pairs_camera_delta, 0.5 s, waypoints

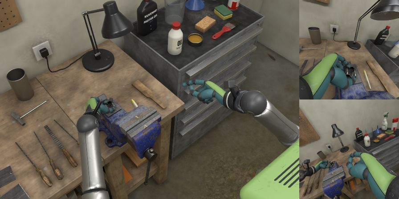R 133 3 1045, -81 41 42, -6 -77 64, 0, tips 33 78 95, 29 110 121, 6 40 64, -10 37 59, -22 37 55. L -165 27 1249, 55 5 83, 68 55 -48, 19, tips 17 -23 124, 16 -71 125, 6 -44 63, -10 -43 56, -22 -42 51. Camera 1129, -1 -64 -77

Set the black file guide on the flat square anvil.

R: position x=+0 y=+0 z=+0 thumb thumb_x=+0 thumb_y=+0 thumb_z=+0 index index_x=+0 index_y=+0 index_z=+0 middle middle_x=+0 middle_y=+0 middle_z=+0 ring ring_x=+0 ring_y=+0 ring_z=+0 little little_x=+0 little_y=+0 little_z=+0 | L: position x=+0 y=+2 z=+2 rotation rx=-0.3 ry=-0.2 rz=+0.0 grip=+7 thumb thumb_x=+0 thumb_y=+5 thumb_z=+0 index index_x=+0 index_y=-5 index_z=+0 middle middle_x=+0 middle_y=+0 middle_z=+0 ring ring_x=+0 ring_y=+0 ring_z=+0 little little_x=+1 little_y=+1 little_z=+1
